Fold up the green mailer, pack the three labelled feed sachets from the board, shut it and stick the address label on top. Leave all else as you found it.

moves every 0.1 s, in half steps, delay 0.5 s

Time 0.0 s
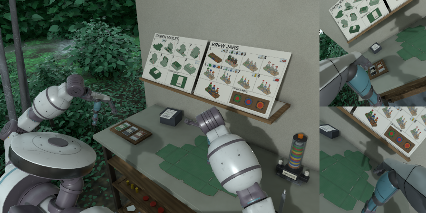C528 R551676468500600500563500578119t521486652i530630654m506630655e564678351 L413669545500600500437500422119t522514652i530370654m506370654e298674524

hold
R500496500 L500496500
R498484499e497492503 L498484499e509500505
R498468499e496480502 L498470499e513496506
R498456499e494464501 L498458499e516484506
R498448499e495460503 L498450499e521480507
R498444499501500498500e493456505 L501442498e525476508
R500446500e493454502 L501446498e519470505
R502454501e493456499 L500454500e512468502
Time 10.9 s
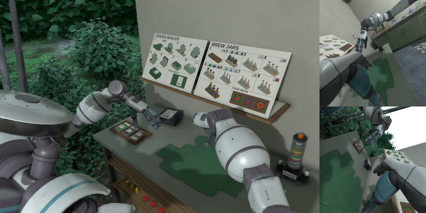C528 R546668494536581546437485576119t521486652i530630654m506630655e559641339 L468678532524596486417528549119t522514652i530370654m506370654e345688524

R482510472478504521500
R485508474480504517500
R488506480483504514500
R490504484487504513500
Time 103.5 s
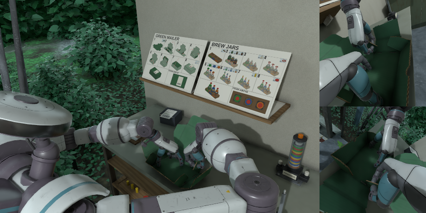C528 R532721494527596490436525572000t523545633i529566636m508556578e557645373 L498727511500600500400500507068t521503654i521382655m508446591e361688525

R489516494498498499500
hold
hold
Rt504508497 L497502503
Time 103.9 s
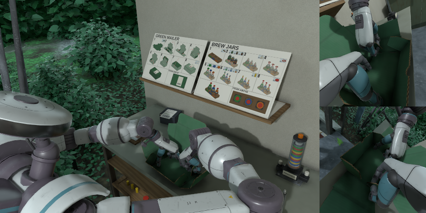C528 R527724489531595494436526573000t523544633i529566636m508556578e557647369 L498727511500600500400500507068t521503654i521382655m508446591e361688525

L496468505e513470513
L500426503
L499400502500502503500t500501499i500499500m500500502
L494404501500506503500
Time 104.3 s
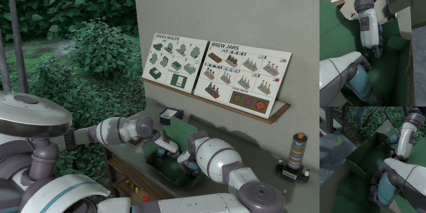C528 R525726488532594495436526572000t523544633i529565636m509556578e557648367 L498727511500600500400500507068t521503654i521382655m508446591e361688525

L488422505502510504500t500501500
L473452514505520507500
L458482520508530506500
L452498523508534506500
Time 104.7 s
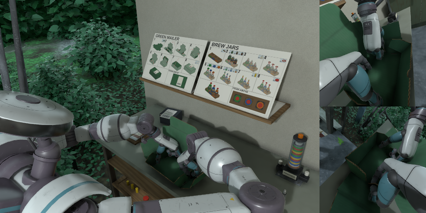C528 R525727488532595495436526572000t524543633i529565635m509556578e557648367 L497721512497600500400497507068t521502654i522382655m508446591e362683527

L451500522506534508500e471478507
L451498525506534508500
L452498523506536508500
R500506500 L454500521511534509500
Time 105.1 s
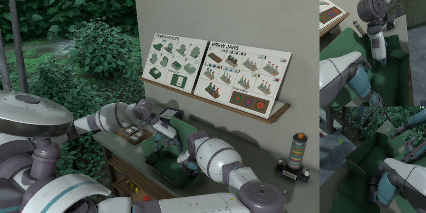C528 R525727488532595495436526572000t524543634i529565635m509557578e557648367 L493704514495600504402494517070t521504653i522381655m508446593e362675531

L457502521514532509500
L458502520516532508500
L459504521518532507500
L461502519516532506500
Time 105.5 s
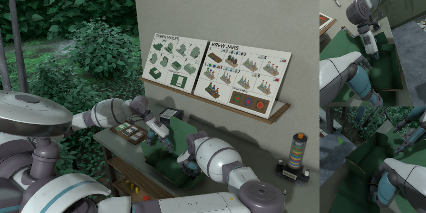C528 R525726488532595495436526572000t524543634i529565635m509557578e557647367 L484703518492599510408489538070t521504654i522381655m508446593e357671532

L461502519515528507500
L474502512509518505500
L491502505
hold
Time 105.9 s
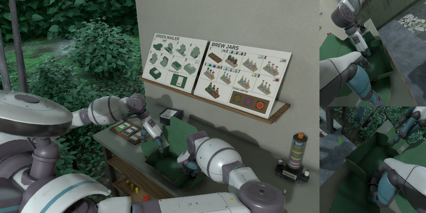C528 R525727488532595495436526572000t524543634i529565635m509556578e557648367 L474703523491597521420480557070t521504654i522381655m508446593e353669532

hold
Rt504509496
hold
L500500500
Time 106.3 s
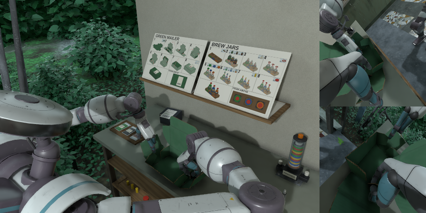C528 R525727488532595495436526572000t524543634i529565635m509556578e557648367 L467703527493594533433471569070t521504654i522381655m508446593e348667533

L498498499
hold
hold
hold
L500502500t504498501i500497499
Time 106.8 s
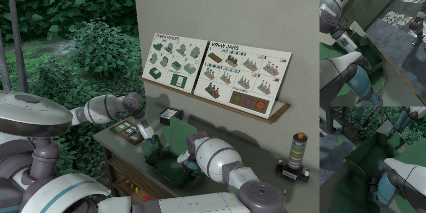C528 R525727488532595495436526572000t524543633i529565635m509556578e557648367 L467703527493594533434471569070t521504654i522381655m508446593e348667533

Lt537476501i503488497m499498517
Lt566443486i508464485m497469552
Lt565413462i511453473m497406555
Lt525403444i512459470m499371511
Lt487424451m501401477
Li504492491
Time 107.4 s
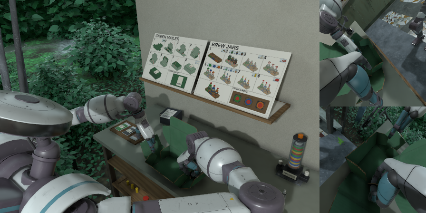C528 R525727488532595495436526572000t524543633i529565635m509556578e557648367 L467703526493594533434471569070t522503654i522380654m508446593e348666533

Lt486484489i502500500m500496496
Lt494496499i499518513m500513511
Lt501502503i497547519m500540520
Lt503505505i497559510m501563511
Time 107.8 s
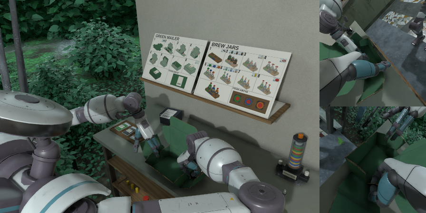C528 R525727488532595495436526572000t524543633i529565635m509556578e557648367 L467703526493594533434471569052t599416619i533332629m505355655e348666533

Lt505506504i498549497m501559499
Lt505505502i499529491m500538489
Lt504503501
Lt502502502
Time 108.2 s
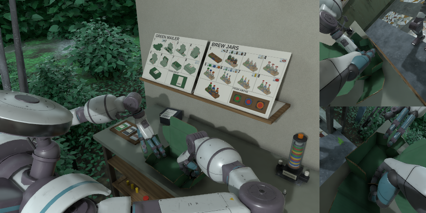C528 R525727488532595495436526572000t524543633i529565635m509557578e557648367 L467703526493594533434471569030t577374592i537329626m506319634e348666533

Li500501499
R500506500 L496510502t500501501
R498510499 L486530501500502500500
R498512499 L482542500e478512495
